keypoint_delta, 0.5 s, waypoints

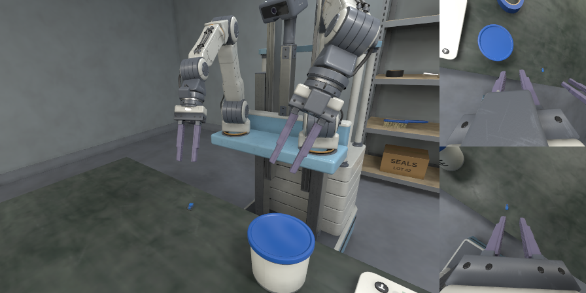R -102 243 563, -12 88 -45, -98 -3 20, 30. L 112 189 392, -45 88 -14, -86 -38 35, 30. Camera 363, -2 36 93, 100 5 0

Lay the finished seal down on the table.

R499488509500502503500502503
